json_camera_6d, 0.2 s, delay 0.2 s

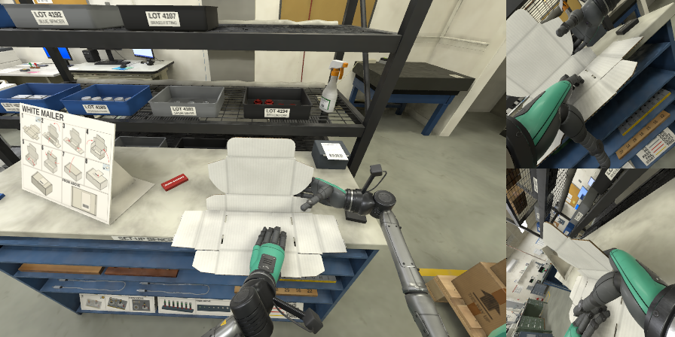R 115 71 550, -96 20 -21, -28 -47 84, 96, tips 15 -12 123, 21 109 123, 4 107 125, -13 107 122, -28 106 101. L 59 263 538, 10 53 84, -28 83 -49, 96, tips 15 36 106, 21 -130 107, 4 -133 107, -12 -130 105, -30 -124 85. Base. Head -8 36. Camera 710, 1 -78 -63
{"right": {"position": [0.115, 0.071, 0.550], "rotation": [-0.066, -0.862, -0.503, -0.284, -0.467, 0.837], "gripper": 0.096, "thumb": [0.015, -0.012, 0.123], "index": [0.021, 0.109, 0.123], "middle": [0.004, 0.107, 0.125], "ring": [-0.013, 0.107, 0.122], "little": [-0.028, 0.106, 0.101]}, "left": {"position": [0.059, 0.263, 0.538], "rotation": [0.957, 0.185, -0.225, -0.275, 0.827, -0.491], "gripper": 0.096, "thumb": [0.015, 0.036, 0.106], "index": [0.021, -0.130, 0.107], "middle": [0.004, -0.133, 0.107], "ring": [-0.012, -0.130, 0.105], "little": [-0.030, -0.124, 0.085]}, "base": [0.000, 0.000, 0.000], "head": [-0.141, 0.628]}

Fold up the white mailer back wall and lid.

{"right": {"position": [0.118, 0.105, 0.542], "rotation": [-0.177, -0.678, -0.713, -0.309, -0.650, 0.694], "gripper": 0.096, "thumb": [0.015, -0.012, 0.123], "index": [0.020, 0.104, 0.124], "middle": [0.004, 0.106, 0.126], "ring": [-0.013, 0.107, 0.122], "little": [-0.031, 0.106, 0.102]}, "left": {"position": [0.057, 0.278, 0.546], "rotation": [0.956, 0.189, -0.223, -0.284, 0.781, -0.556], "gripper": 0.096, "thumb": [0.015, 0.036, 0.106], "index": [0.020, -0.119, 0.114], "middle": [0.007, -0.108, 0.117], "ring": [-0.013, -0.131, 0.105], "little": [-0.031, -0.125, 0.083]}, "base": [0.000, 0.000, 0.000], "head": [-0.142, 0.628]}
